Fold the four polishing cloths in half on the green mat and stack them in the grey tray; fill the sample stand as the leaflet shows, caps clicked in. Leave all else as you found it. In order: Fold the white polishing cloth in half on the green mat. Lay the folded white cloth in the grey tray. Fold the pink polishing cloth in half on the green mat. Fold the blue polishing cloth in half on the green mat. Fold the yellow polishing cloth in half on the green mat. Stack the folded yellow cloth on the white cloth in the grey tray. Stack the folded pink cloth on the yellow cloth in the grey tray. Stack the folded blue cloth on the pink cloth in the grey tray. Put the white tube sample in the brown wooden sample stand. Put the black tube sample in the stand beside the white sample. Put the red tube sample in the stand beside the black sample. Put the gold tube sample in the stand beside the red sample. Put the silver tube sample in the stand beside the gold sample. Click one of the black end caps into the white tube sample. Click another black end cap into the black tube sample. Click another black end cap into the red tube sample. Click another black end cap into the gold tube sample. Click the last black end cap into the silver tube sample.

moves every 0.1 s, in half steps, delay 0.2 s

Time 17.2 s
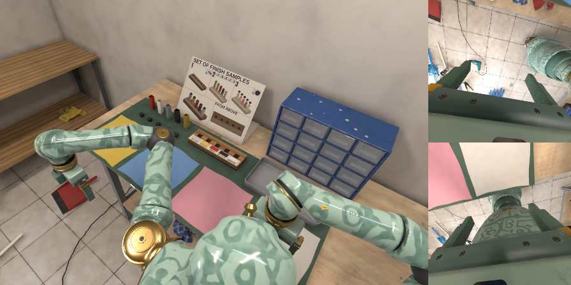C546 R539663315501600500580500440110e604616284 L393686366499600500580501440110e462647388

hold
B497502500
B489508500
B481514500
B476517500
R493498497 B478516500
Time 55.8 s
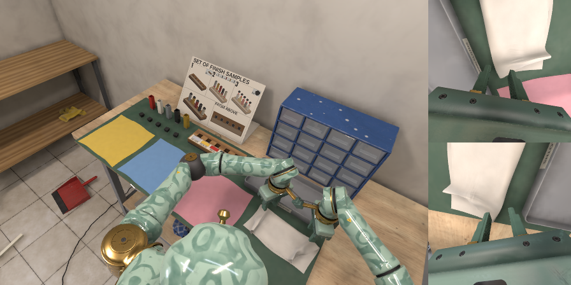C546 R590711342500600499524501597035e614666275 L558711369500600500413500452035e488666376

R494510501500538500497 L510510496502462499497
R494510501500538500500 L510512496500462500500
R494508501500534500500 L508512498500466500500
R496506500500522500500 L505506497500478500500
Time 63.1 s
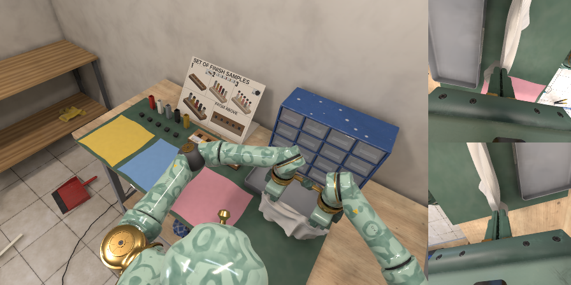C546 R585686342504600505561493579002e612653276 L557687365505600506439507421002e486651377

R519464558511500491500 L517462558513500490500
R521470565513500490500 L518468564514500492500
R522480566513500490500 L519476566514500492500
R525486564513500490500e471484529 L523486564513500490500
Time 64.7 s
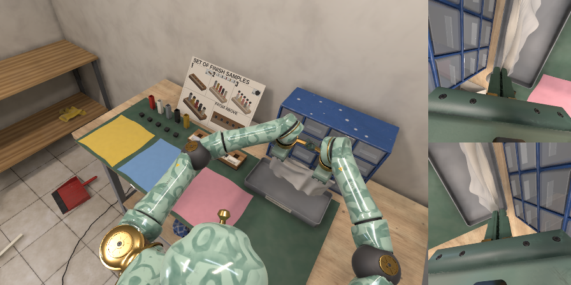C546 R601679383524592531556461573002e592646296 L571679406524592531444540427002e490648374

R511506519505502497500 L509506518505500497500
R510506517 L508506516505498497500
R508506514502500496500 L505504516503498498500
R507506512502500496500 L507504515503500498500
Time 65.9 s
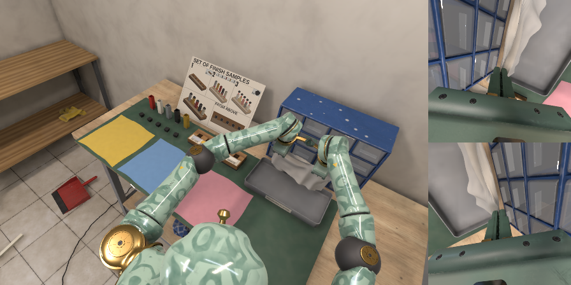C546 R604681391527590536554455571002e586648300 L575682413528589535446545429002e493650372

hold
hold
hold
hold
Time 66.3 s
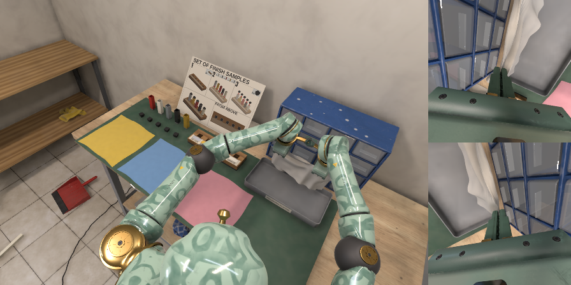C546 R604681391527590536554455571002e586648300 L575682413528589535446545429002e493650372

hold
hold
hold
hold
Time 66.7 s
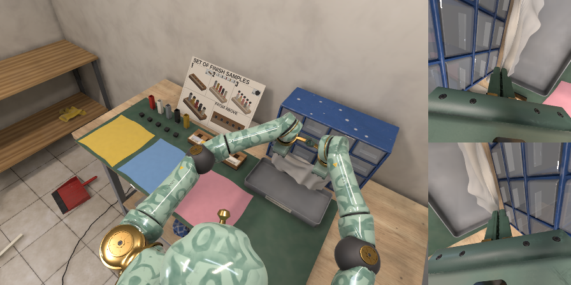C546 R604681391527590536554455571002e586648300 L575682413528589535446545429002e493650372

hold
hold
hold
hold
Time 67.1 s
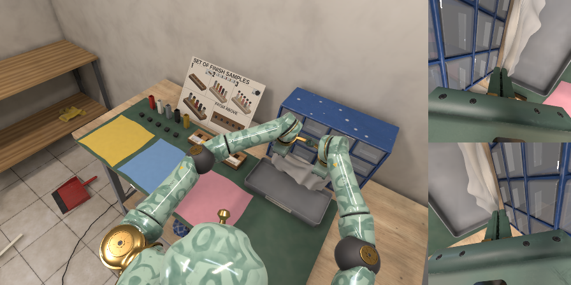C546 R604681391527590536554455571002e586648300 L575682413528589535446545429002e493650372

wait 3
R500502500 L498502501
R500506500 L500506500
R501510502 L501510502
R503512501 L501512502
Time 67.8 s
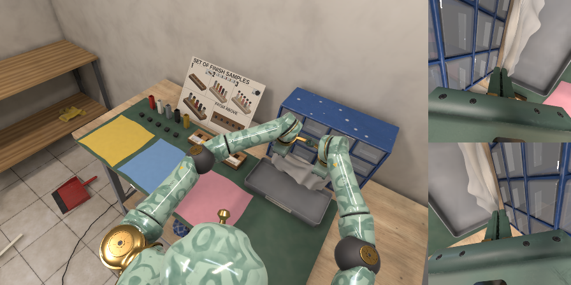C546 R604682391527590536554455571002e586648301 L575682413528589535446545429002e493651372

R503514501 L500514500
R503516501 L500516500
R500518500499502498500 L500518500499500503500
R500520500497502499500 L500522500
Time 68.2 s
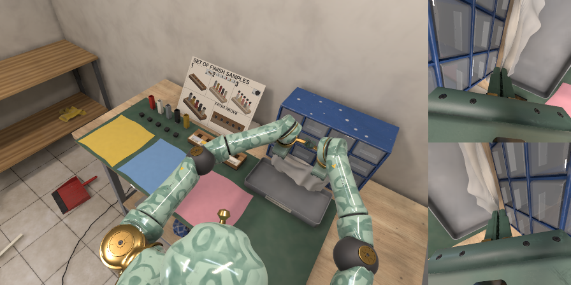C546 R605685391527590536554455571002e586650301 L575685414528589535446545429002e493652373

R499522498497500502500 L499522498498500501500
R496522493495500503500 L497524495497500502500
R490522483491500505500 L489524486493500507500
R483524475491500508500 L483524475489500509500
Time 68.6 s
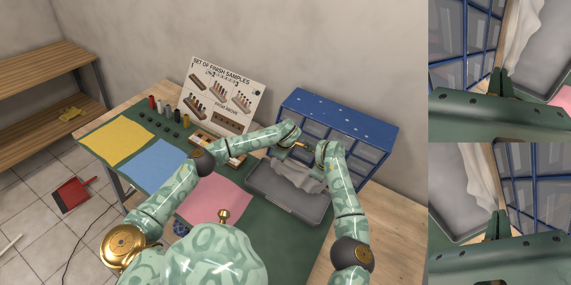C546 R605689391526590534555457572002e585652302 L575690414526590534445543429002e494655373

R479526470489500509500 L478524471489500509500
R478528471487500510500 L476528472487500510500
R478530471486500511500 L476530472486500511500
R478530471486500511500 L478530471486500511500
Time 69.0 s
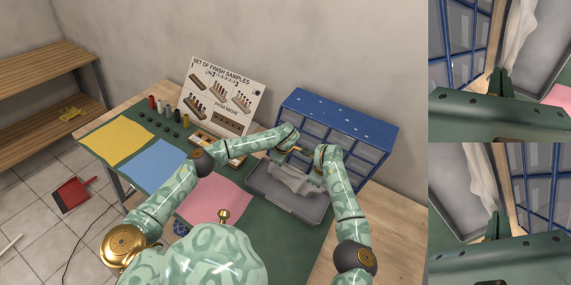C546 R601695387521594527557465574002e588654300 L572695409521594528443535426002e492656374

R479530470487500510500 L477532470487500510500
R479532470486500508500 L477532470487500510500
R478532471486500508500 L479532473487500510500
R479530473487500510500 L480530475487500510500
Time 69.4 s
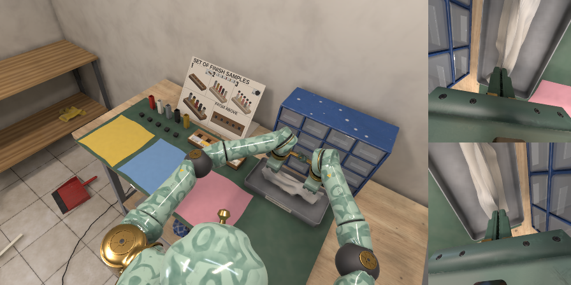C546 R597701381514597518559477577002e590657299 L568702403514597519441523423002e491659375

R482530474489500509500 L480530475489500509500
R484528477491500508500 L483528475489500509500
R485524479490500506500 L484526482491500508500
R487524482490500506500 L485524483493500507500
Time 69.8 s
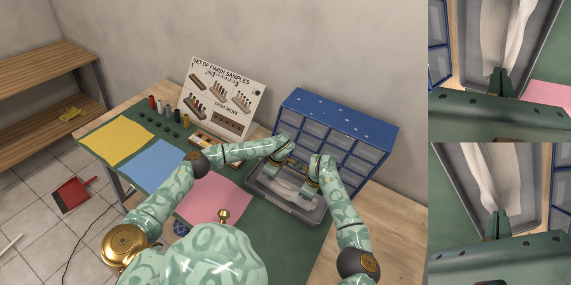C546 R593708376508599510560487579002e592660298 L564709398508599511439513422002e490662375

R488522484491500505500 L488522484493500504500
R492520486494500506500 L490520487493500504500
R493516488496500505500 L491516489493500504500
R494514490497500502500 L492514491496500505500
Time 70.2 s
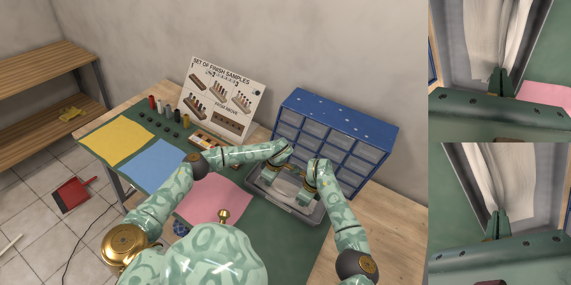C546 R590713372504600504561495579002e592663298 L561714395504600505439506421002e489664375

R495512491497500502500 L493512493498500504500
R496510493497500502500 L494510494497500502500
R497508495497502502500 L497508495
R498508497 L496506498498500501500
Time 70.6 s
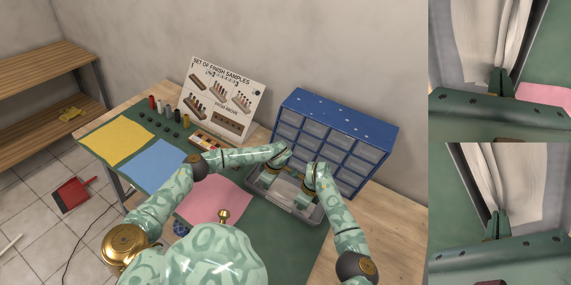C546 R589716371501600501561498579002e592664298 L560717393501600502439502421002e489665375

R499506498498500501500 L499504498499500503500
L499500498
L499498498
hold
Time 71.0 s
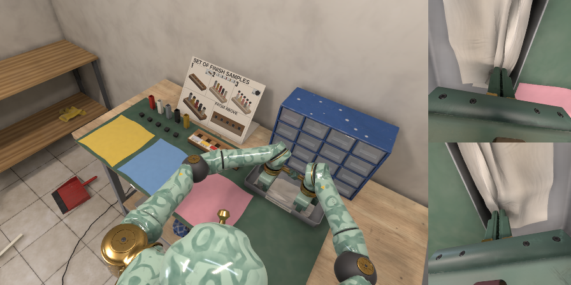C546 R589718370500600500561500579002e591665298 L559718393500600500439500421002e490666375

R499498498
R500494500 L500494500
R503486501502500499500 L501486502502500499500
R501478502 L502478503
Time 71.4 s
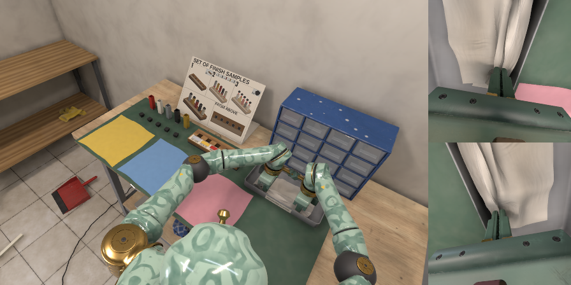C546 R589717370500600500561500579002e591664298 L559718393500600500439500421002e490666375

R502470503503500498500 L502470503501500497500
R502460503502500496500 L502460503502500496500
R502450503502500496500 L502452503
R501442502505500497500 L501442502505500497500
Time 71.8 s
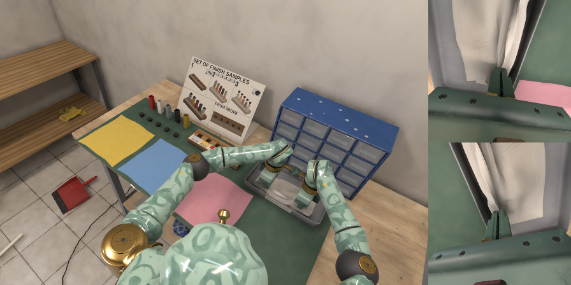C546 R589712371502600502561498579002e592661298 L560712394502600502439502421002e489662375

R500438500505500497500 L500436500505500497500
R498434497505500497500 L496434498505500497500
R494434494503500498500 L494436494503500498500
R492440491503500498500 L492440491503500498500
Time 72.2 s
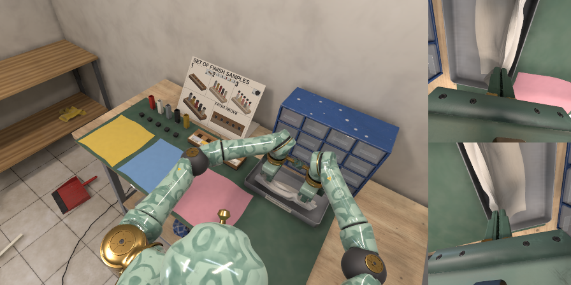C546 R589699372504600505561493579002e592654297 L560700394504600505439506421002e488655376

R491448489503500498500 L490448487503500498500
R493458488503500498500 L491458489503500498500
R493466488 L492468491
R495476491501500497500 L495476491502500499500
